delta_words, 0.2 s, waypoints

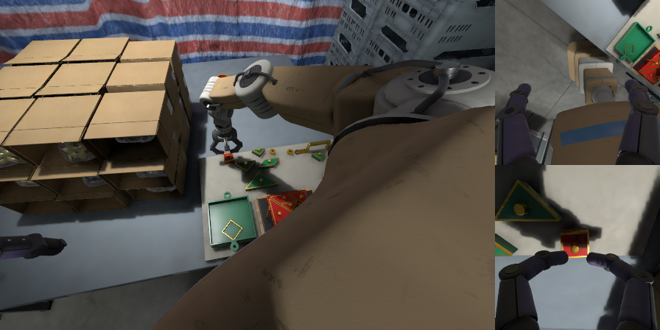R -83 665 506, 0 100 0, -99 0 -14, 22, tips 0 -20 130, 0 19 130. L -262 227 -9, 0 100 0, 67 0 74, 126, tips 0 75 146, 0 -74 147. Base. Head -48 56. Camera 729, 0 83 56, 100 0 0

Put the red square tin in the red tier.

R right 1 down 2 away 1 tipaway 0 open 1i500501500 L away 1 B500500500
